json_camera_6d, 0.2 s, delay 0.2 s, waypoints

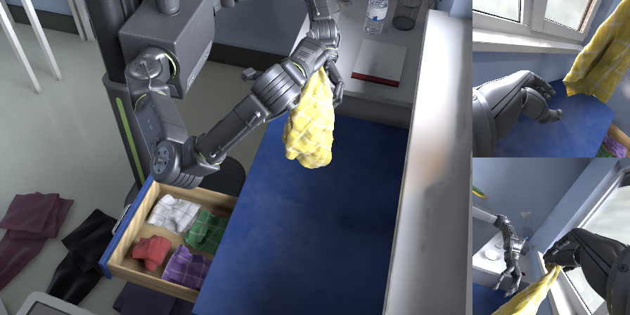R 157 -203 980, 32 5 95, 43 -90 -10, 0, tips 12 39 105, 18 43 106, 4 42 107, -10 39 102, -23 40 92. L 221 -147 1229, -51 86 2, -78 -47 42, 29, tips 13 -18 105, 18 -60 105, 3 -60 105, -11 -60 102, -23 -62 92. Base. Camera 1217, -3 -64 -77
{"right": {"position": [0.157, -0.203, 0.980], "rotation": [-0.843, -0.439, 0.310, 0.431, -0.897, -0.100], "gripper": 0.000, "thumb": [0.012, 0.039, 0.105], "index": [0.018, 0.043, 0.106], "middle": [0.004, 0.042, 0.107], "ring": [-0.010, 0.039, 0.102], "little": [-0.023, 0.040, 0.092]}, "left": {"position": [0.221, -0.147, 1.229], "rotation": [-0.370, -0.193, -0.909, -0.780, -0.467, 0.417], "gripper": 0.029, "thumb": [0.013, -0.018, 0.105], "index": [0.018, -0.060, 0.105], "middle": [0.003, -0.060, 0.105], "ring": [-0.011, -0.060, 0.102], "little": [-0.023, -0.062, 0.092]}, "base": [0.000, 0.000, 0.000]}

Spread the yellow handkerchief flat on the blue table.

{"right": {"position": [0.153, -0.232, 0.980], "rotation": [-0.951, -0.200, 0.235, 0.192, -0.980, -0.057], "gripper": 0.000, "thumb": [0.015, 0.062, 0.094], "index": [0.016, 0.029, 0.099], "middle": [0.004, 0.033, 0.102], "ring": [-0.010, 0.039, 0.102], "little": [-0.023, 0.041, 0.092]}, "left": {"position": [0.221, -0.147, 1.229], "rotation": [-0.378, -0.179, -0.908, -0.779, -0.469, 0.417], "gripper": 0.031, "thumb": [0.013, -0.018, 0.105], "index": [0.018, -0.060, 0.105], "middle": [0.003, -0.061, 0.105], "ring": [-0.010, -0.060, 0.102], "little": [-0.023, -0.062, 0.091]}, "base": [0.000, 0.000, 0.000]}
